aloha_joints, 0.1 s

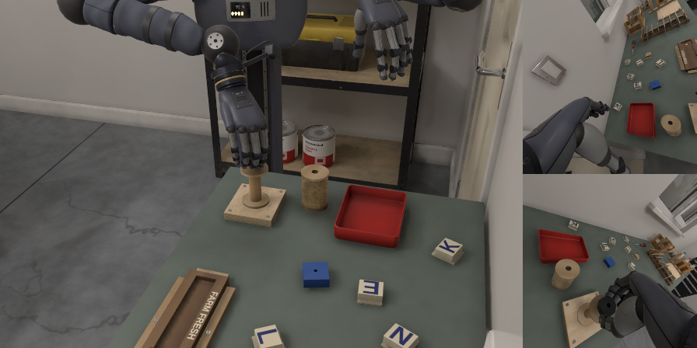R joints 97 23 -104 95 -117 56 -119, 586 0 125, 0 0 -100, 92 40 -1, 29, tips 15 25 124, 20 70 125, 3 68 124, -12 65 122, -27 67 109. L joints 88 49 -63 114 62 -106 72, 531 228 287, 0 0 -100, -95 -31 0, 96, tips 15 12 123, 21 -106 124, 4 -106 125, -13 -107 122, -28 -104 102. Torso joints 650. Base. Camera 1523 25 683, -84 -1 -54, 1 100 -4
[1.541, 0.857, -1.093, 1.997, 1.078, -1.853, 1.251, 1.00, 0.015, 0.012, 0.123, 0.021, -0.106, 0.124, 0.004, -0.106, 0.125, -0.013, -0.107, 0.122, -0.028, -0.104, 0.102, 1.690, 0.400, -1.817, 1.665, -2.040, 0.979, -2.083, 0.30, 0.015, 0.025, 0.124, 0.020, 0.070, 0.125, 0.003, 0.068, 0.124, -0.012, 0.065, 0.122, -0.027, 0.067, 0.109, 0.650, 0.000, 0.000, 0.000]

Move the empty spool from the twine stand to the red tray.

[1.538, 0.859, -1.094, 1.999, 1.076, -1.851, 1.252, 1.00, 0.015, 0.012, 0.123, 0.021, -0.106, 0.124, 0.004, -0.106, 0.125, -0.013, -0.107, 0.122, -0.028, -0.104, 0.102, 1.684, 0.445, -1.819, 1.620, -1.843, 0.801, -2.516, 0.15, 0.017, 0.037, 0.121, 0.021, 0.061, 0.123, 0.004, 0.066, 0.124, -0.012, 0.065, 0.122, -0.027, 0.067, 0.109, 0.651, 0.000, 0.000, 0.000]
